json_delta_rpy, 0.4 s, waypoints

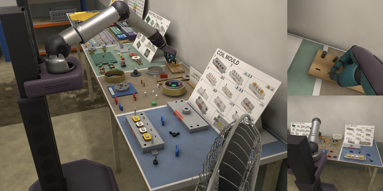R 736 286 35, 3 20 -98, 97 -24 -2, 0, tips 15 42 124, 16 55 126, 6 44 66, -9 40 58, -21 40 53. Base. Camera 46 -1335 706, 26 85 -46, 95 -32 -4

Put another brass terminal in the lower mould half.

{"arm": {"position": {"x": 0.0, "y": -0.3, "z": 5.4}, "rotation": {"roll": 0.3, "pitch": -0.4, "yaw": 0.4}, "thumb": {"thumb_x": 1.0, "thumb_y": 5.5, "thumb_z": -2.1}, "index": {"index_x": 1.1, "index_y": -6.4, "index_z": -2.3}, "middle": {"middle_x": 0.0, "middle_y": 1.0, "middle_z": 0.0}, "ring": {"ring_x": -1.0, "ring_y": 2.0, "ring_z": 0.0}, "little": {"little_x": 0.2, "little_y": 0.7, "little_z": 0.1}}, "base": {"forward": 0.1, "left": 0.1, "turn_left": 0.0}}
